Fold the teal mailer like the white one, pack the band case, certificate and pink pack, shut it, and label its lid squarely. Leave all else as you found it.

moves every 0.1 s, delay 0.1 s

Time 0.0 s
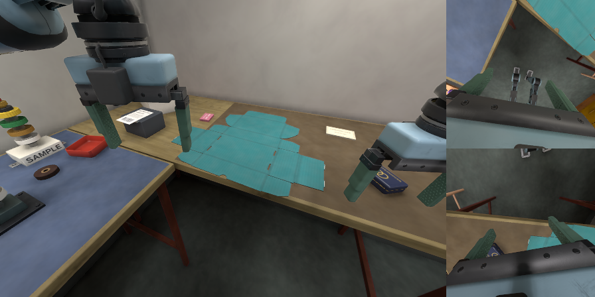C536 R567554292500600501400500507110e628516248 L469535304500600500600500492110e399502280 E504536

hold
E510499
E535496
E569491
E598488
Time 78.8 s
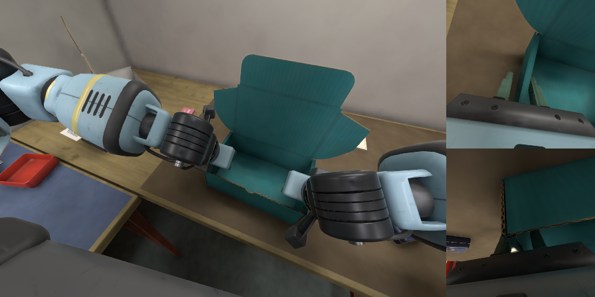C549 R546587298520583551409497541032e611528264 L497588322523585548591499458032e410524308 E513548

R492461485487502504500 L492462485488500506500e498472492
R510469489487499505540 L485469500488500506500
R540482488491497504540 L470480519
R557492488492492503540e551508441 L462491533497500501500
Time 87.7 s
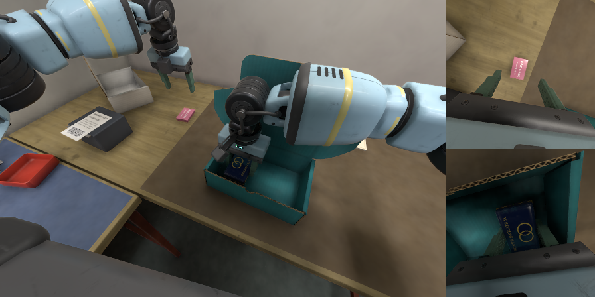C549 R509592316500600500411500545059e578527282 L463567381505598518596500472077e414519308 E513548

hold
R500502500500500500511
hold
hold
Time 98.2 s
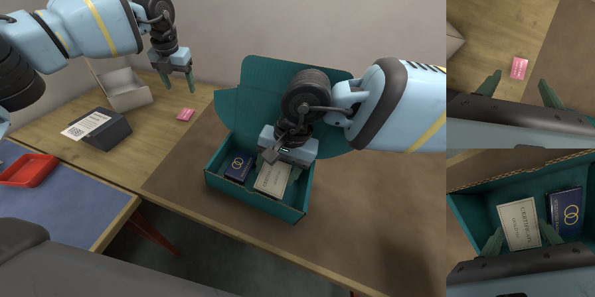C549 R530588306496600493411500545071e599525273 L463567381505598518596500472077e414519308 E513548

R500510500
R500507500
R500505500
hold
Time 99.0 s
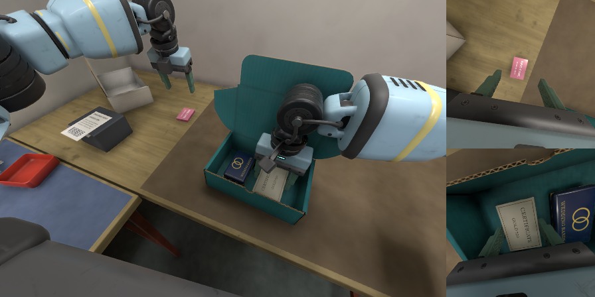C549 R530592307497600493411500545071e599529273 L463567381505598518596500472077e414519308 E513548

hold
hold
hold
R500494500501500499497
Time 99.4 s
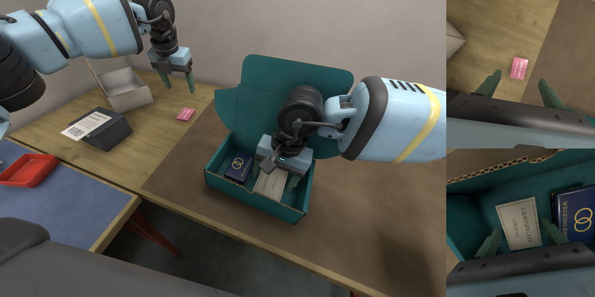C549 R530593306496600493410500545082e599529273 L463567381505598518596500472077e414519308 E513548

R500482500
R499473500500500500497e500484498
R500472500e500483498
R500472500500500500497e500484497
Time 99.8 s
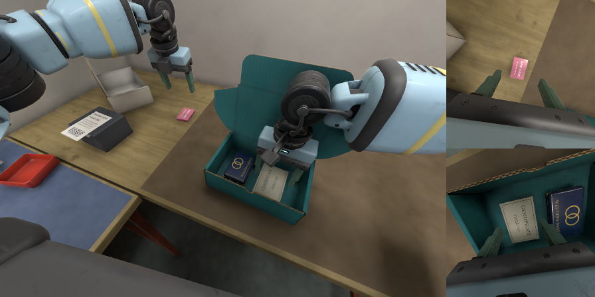C549 R530585306497600494411500545076e599526273 L463567381505598518596500472077e414519308 E513548

R500472500
R502473498499500500497
R505473496
R510478492500502501497
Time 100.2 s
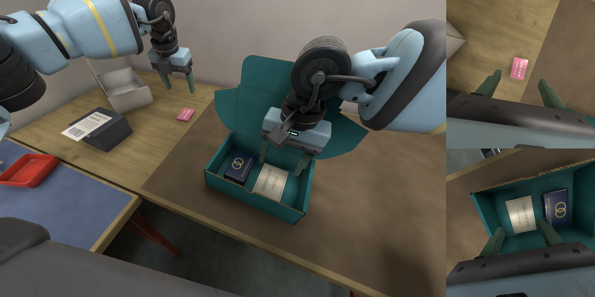C549 R531573306497600494411500545070e599519271 L463567381505598518596500472077e415519308 E513548

R515482487500504502500
R518488484498509505497
R520492483497516509500
R521495483496521511497e535506470
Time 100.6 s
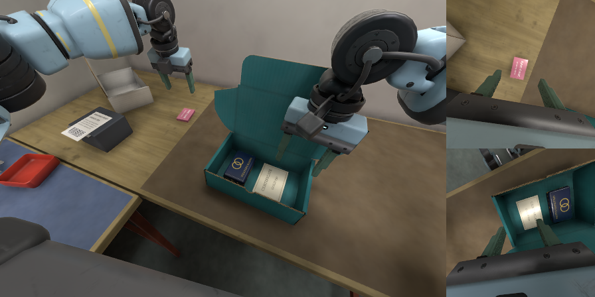C549 R537566300490599493416496554064e607517266 L463567381505598518596500472077e415519308 E513548

R522496483496522511500e534506467
R521496482496522511497e532508465
R521496482496522512500e532509460
R522496482496522512497e530513458
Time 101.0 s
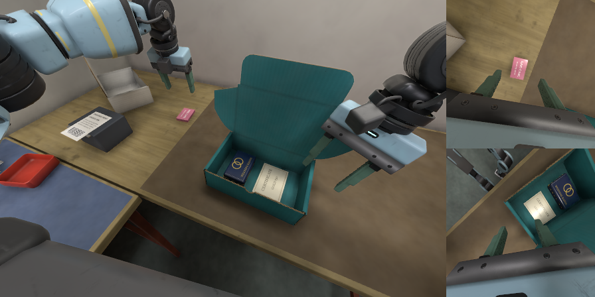C549 R547564292471595493440487579058e622520251 L463567381505598518596500472077e414519308 E513548

R522495484496522511500e526511457
R523494489496522511497
R524493497496522511500
R523491506496522511497
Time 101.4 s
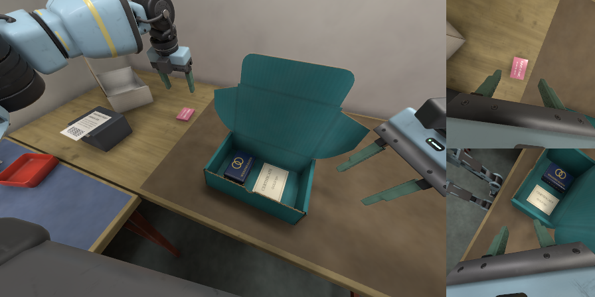C549 R557561287454589501473485595052e633524233 L463567381505598518596500472077e414519308 E513548

R519490514496522512500
R515490519497522512497
R514490522497522511500
R514490523496522511500
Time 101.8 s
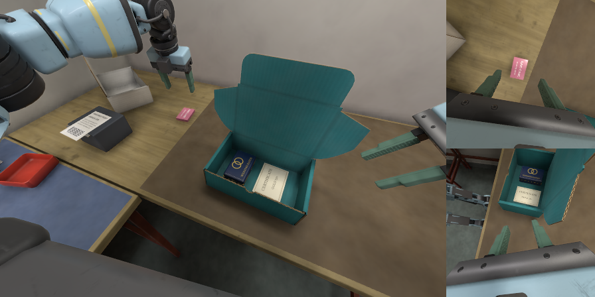C549 R565556293441580514508489599046e637528222 L463567381505598518596500472077e414519308 E513548

R513491522496522511500
R511492519497520510500e501498492
R509493515498515507500
R505495510499509504500
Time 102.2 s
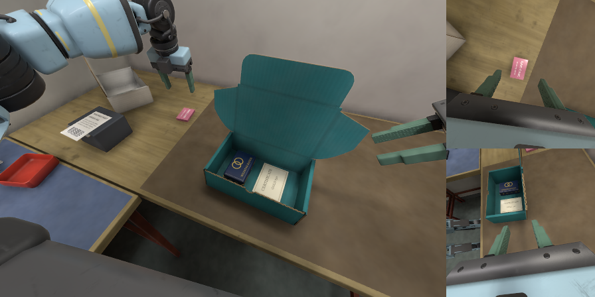C549 R570553302436571529540498592046e638529218 L463567381505598518596500472077e414519308 E513548

R502499504500504502500
hold
R500500500500500500500
R500500500
L500505501500500500503
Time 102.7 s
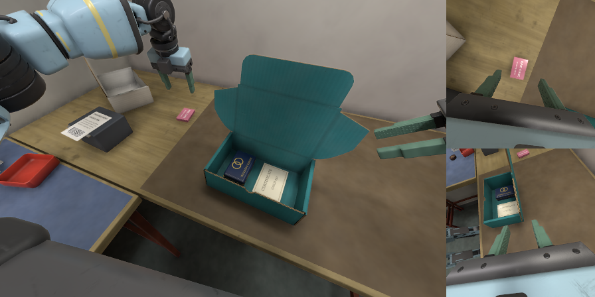C549 R571552304436569532545500589046e638529218 L463567381505598518596500472077e414519308 E513548

L500514501
L500526501499500500500
L500536501
L500541501499501501500
